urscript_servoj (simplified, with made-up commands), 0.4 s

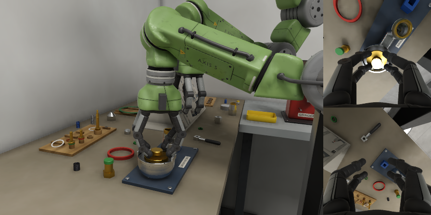R joints -38 -49 70 97 109 161 17, 279 -43 128, 0 0 -100, -63 77 0, 50, tips 18 -33 146, 18 33 147, -18 33 147, -18 -33 147. L joints -8 -51 51 109 131 136 166, 293 159 70, 4 -4 -100, -88 -48 -1, 24, tips 18 20 147, 18 -20 146, -18 -19 146, -18 26 146. Torso joints 791. Base. Camera 106 659 287, 33 -92 -22, -94 -34 3
right: servoj([-0.6581, -0.8632, 1.2201, 1.6866, 1.9035, 2.8031, 0.3034])
right: rq_move(155)
right: set_thumb([0.018, -0.033, 0.146])
right: set_index([0.018, 0.033, 0.147])
right: set_middle([-0.018, 0.033, 0.147])
right: set_ring([-0.018, -0.033, 0.147])
left: servoj([-0.1380, -0.8916, 0.8970, 1.9044, 2.2827, 2.3811, 2.8960])
left: rq_move(207)
left: set_thumb([0.018, 0.020, 0.147])
left: set_index([0.018, -0.020, 0.146])
left: set_middle([-0.018, -0.019, 0.146])
left: set_ring([-0.018, 0.026, 0.146])
set_torso([0.791])
set_base([0.000, 0.000, 0.0000])

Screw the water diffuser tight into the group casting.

right: servoj([-0.6582, -0.8676, 1.2287, 1.6833, 1.9005, 2.8064, 0.3004])
left: servoj([-0.1602, -0.8608, 0.8962, 1.8871, 2.1730, 2.4787, 2.8943])
left: rq_move(251)
left: set_thumb([0.018, 0.010, 0.144])
left: set_index([0.018, -0.007, 0.142])
left: set_middle([-0.018, -0.006, 0.142])
left: set_ring([-0.018, 0.010, 0.143])
set_torso([0.789])
set_base([0.000, 0.000, 0.0001])
